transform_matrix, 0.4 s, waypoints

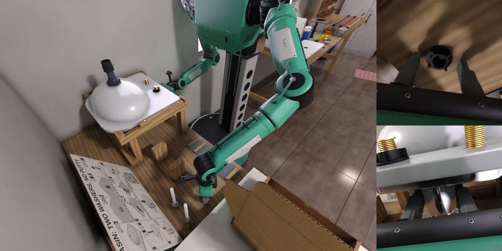R 513 -126 175, 99 8 12, 8 -100 -1, 44. L 641 442 20, 0 0 -100, -67 -75 1, 58. Base. Camera 879 667 751, -43 -56 -70, -76 65 -5
right matrix: -0.117 0.084 0.990 0.513 -0.020 -0.996 0.082 -0.126 0.993 -0.010 0.118 0.175; gripper: 0.044
left matrix: 0.746 -0.666 -0.004 0.641 -0.666 -0.746 -0.004 0.442 0.000 0.005 -1.000 0.020; gripper: 0.058
base: 0.000 0.000 0.000

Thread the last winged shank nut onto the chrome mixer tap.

right matrix: -0.125 0.079 0.989 0.514 -0.018 -0.997 0.077 -0.125 0.992 -0.008 0.126 0.179; gripper: 0.025
left matrix: 0.746 -0.665 -0.001 0.640 -0.665 -0.746 -0.003 0.442 0.001 0.003 -1.000 0.017; gripper: 0.021
